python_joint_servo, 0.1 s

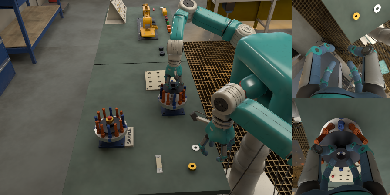R joints 98 65 -91 117 -79 75 -58, 409 -220 154, -1 0 -100, 59 -80 0, 33, tips 0 -23 122, 23 0 122, 0 24 122, -24 0 122. L joints 82 74 -55 110 -76 102 -33, 421 295 259, 1 0 -100, 0 -100 0, 45, tips 0 29 123, 29 0 123, 0 -29 123, -29 0 123. Torso joints 416. Base. Camera 722 765 890, -14 -77 -62, -98 19 -2
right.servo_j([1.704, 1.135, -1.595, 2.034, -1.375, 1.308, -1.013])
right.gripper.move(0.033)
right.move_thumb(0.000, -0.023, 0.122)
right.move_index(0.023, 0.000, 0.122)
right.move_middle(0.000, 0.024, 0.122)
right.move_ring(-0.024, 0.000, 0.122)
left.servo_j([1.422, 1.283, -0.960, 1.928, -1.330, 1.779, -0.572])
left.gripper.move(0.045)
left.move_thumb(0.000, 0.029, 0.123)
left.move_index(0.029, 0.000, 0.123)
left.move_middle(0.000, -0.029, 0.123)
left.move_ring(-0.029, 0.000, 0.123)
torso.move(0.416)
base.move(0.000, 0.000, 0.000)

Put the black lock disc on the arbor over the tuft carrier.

right.servo_j([1.695, 1.130, -1.598, 2.035, -1.385, 1.301, -1.009])
right.gripper.move(0.019)
right.move_thumb(0.000, 0.002, 0.108)
right.move_index(-0.012, 0.000, 0.100)
right.move_middle(0.000, -0.011, 0.099)
right.move_ring(0.011, 0.000, 0.100)
left.servo_j([1.422, 1.284, -0.960, 1.929, -1.330, 1.779, -0.572])
left.move_thumb(0.000, 0.030, 0.124)
left.move_index(0.029, 0.000, 0.124)
left.move_middle(0.000, -0.029, 0.124)
left.move_ring(-0.029, 0.000, 0.124)
